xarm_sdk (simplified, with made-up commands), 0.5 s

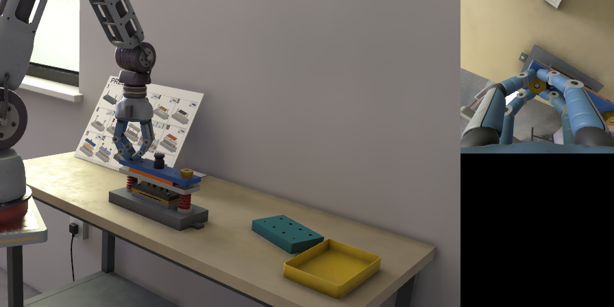R 653 173 932, 1 0 -100, 81 -59 1, 0, tips 19 -8 145, 18 7 145, -18 9 145, -18 -9 146. Camera 214 -1160 1308, 46 85 -25, 89 -46 8
arm.set_servo_cartesian([653.5, 173.2, 932.4, 179.4, -0.6, 54.1])
arm.set_gripper_position(0)
arm.move_thumb(19.1, -7.9, 145.0)
arm.move_index(18.4, 6.9, 145.0)
arm.move_middle(-18.4, 9.3, 145.2)
arm.move_ring(-18.4, -9.1, 145.8)

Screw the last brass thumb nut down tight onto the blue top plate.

arm.set_servo_cartesian([654.4, 172.3, 934.3, 179.7, -1.0, 36.8])
arm.set_gripper_position(1)
arm.move_thumb(18.5, -2.8, 142.8)
arm.move_index(18.4, -2.1, 140.5)
arm.move_middle(-18.4, 0.4, 140.6)
arm.move_ring(-18.4, 0.9, 140.6)
